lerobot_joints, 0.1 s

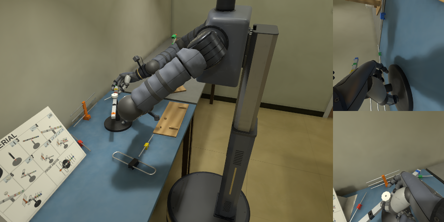R joints 52 26 -86 107 -4 -65 142, 545 49 212, 36 70 -62, 89 -46 0, 28, tips 15 17 124, 15 77 126, 6 43 75, -10 40 66, -21 39 60. L joints 51 27 -106 93 -20 -49 39, 519 46 38, 68 27 -68, -37 93 -1, 47, tips 15 -4 124, 15 -89 125, 6 -43 74, -9 -40 66, -21 -39 60. Torso joints 831. Camera -51 993 792, 27 -79 -55, -95 -32 0
{"right_j1.pos": 52.1, "right_j2.pos": 25.7, "right_j3.pos": -85.7, "right_j4.pos": 107.0, "right_j5.pos": -3.9, "right_j6.pos": -64.8, "right_j7.pos": 141.6, "right_grip.pos": 30, "right_thumb_x.pos": 15.2, "right_thumb_y.pos": 16.9, "right_thumb_z.pos": 124.3, "right_index_x.pos": 14.9, "right_index_y.pos": 77.2, "right_index_z.pos": 125.6, "right_middle_x.pos": 6.1, "right_middle_y.pos": 43.4, "right_middle_z.pos": 74.5, "right_ring_x.pos": -9.7, "right_ring_y.pos": 40.1, "right_ring_z.pos": 66.3, "right_little_x.pos": -21.2, "right_little_y.pos": 38.5, "right_little_z.pos": 59.8, "left_j1.pos": 50.8, "left_j2.pos": 27.0, "left_j3.pos": -105.7, "left_j4.pos": 92.6, "left_j5.pos": -20.3, "left_j6.pos": -49.0, "left_j7.pos": 39.1, "left_grip.pos": 49, "left_thumb_x.pos": 15.2, "left_thumb_y.pos": -4.3, "left_thumb_z.pos": 124.4, "left_index_x.pos": 15.4, "left_index_y.pos": -89.5, "left_index_z.pos": 125.5, "left_middle_x.pos": 6.0, "left_middle_y.pos": -43.5, "left_middle_z.pos": 74.2, "left_ring_x.pos": -9.5, "left_ring_y.pos": -40.1, "left_ring_z.pos": 66.4, "left_little_x.pos": -20.9, "left_little_y.pos": -39.4, "left_little_z.pos": 59.9, "t1.pos": 830.6}

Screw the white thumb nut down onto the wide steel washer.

{"right_j1.pos": 51.9, "right_j2.pos": 25.6, "right_j3.pos": -85.8, "right_j4.pos": 106.6, "right_j5.pos": -4.0, "right_j6.pos": -64.3, "right_j7.pos": 141.6, "right_grip.pos": 30, "right_thumb_x.pos": 15.1, "right_thumb_y.pos": 16.4, "right_thumb_z.pos": 125.0, "right_index_x.pos": 14.7, "right_index_y.pos": 77.3, "right_index_z.pos": 125.6, "right_middle_x.pos": 6.0, "right_middle_y.pos": 43.5, "right_middle_z.pos": 75.0, "right_ring_x.pos": -10.5, "right_ring_y.pos": 40.2, "right_ring_z.pos": 65.9, "right_little_x.pos": -21.7, "right_little_y.pos": 39.2, "right_little_z.pos": 58.9, "left_j1.pos": 50.7, "left_j2.pos": 26.8, "left_j3.pos": -105.7, "left_j4.pos": 92.3, "left_j5.pos": -20.1, "left_j6.pos": -49.3, "left_j7.pos": 39.0, "left_grip.pos": 49, "left_thumb_x.pos": 15.2, "left_thumb_y.pos": -4.4, "left_thumb_z.pos": 124.4, "left_index_x.pos": 15.6, "left_index_y.pos": -89.8, "left_index_z.pos": 125.4, "left_middle_x.pos": 6.0, "left_middle_y.pos": -43.7, "left_middle_z.pos": 73.8, "left_ring_x.pos": -9.5, "left_ring_y.pos": -40.1, "left_ring_z.pos": 66.4, "left_little_x.pos": -20.7, "left_little_y.pos": -39.4, "left_little_z.pos": 60.0, "t1.pos": 830.5}
